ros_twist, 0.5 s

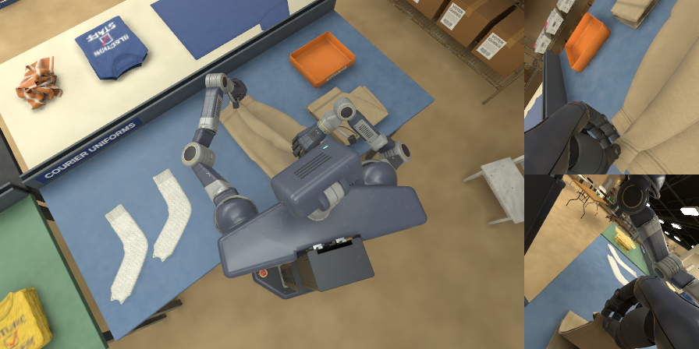R 302 -83 985, -5 28 -96, -35 89 28, 0, tips 16 46 122, 24 57 125, 5 56 125, -12 52 122, -28 54 109. L 685 101 890, 15 20 -97, -36 92 14, 0, tips 16 -45 122, 21 -60 126, 4 -57 124, -12 -53 122, -27 -54 109. Base. Camera -91 169 2016, 33 -7 -94, -26 -97 -1

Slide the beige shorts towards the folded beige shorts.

right_twist: {linear: {x: 0.045, y: -0.107, z: -0.075}, angular: {x: 0.21, y: 0.08, z: 0.00}}
right_gripper: {position: 0.000}
right_thumb: {thumb_x: 0.000, thumb_y: 0.000, thumb_z: 0.000}
right_index: {index_x: 0.000, index_y: 0.000, index_z: 0.000}
right_middle: {middle_x: 0.000, middle_y: 0.000, middle_z: 0.000}
right_ring: {ring_x: 0.000, ring_y: 0.000, ring_z: 0.000}
right_little: {little_x: 0.000, little_y: 0.000, little_z: 0.000}
left_twist: {linear: {x: 0.014, y: -0.027, z: -0.032}, angular: {x: 0.23, y: 0.02, z: -0.01}}
left_gripper: {position: 0.000}
left_thumb: {thumb_x: 0.000, thumb_y: 0.000, thumb_z: 0.000}
left_index: {index_x: 0.000, index_y: 0.000, index_z: 0.000}
left_middle: {middle_x: 0.000, middle_y: 0.000, middle_z: 0.000}
left_ring: {ring_x: 0.000, ring_y: 0.003, ring_z: 0.000}
left_little: {little_x: 0.000, little_y: 0.000, little_z: 0.000}
cmd_vel: {linear: {x: 0.000, y: 0.000}, angular: {z: 0.000}}
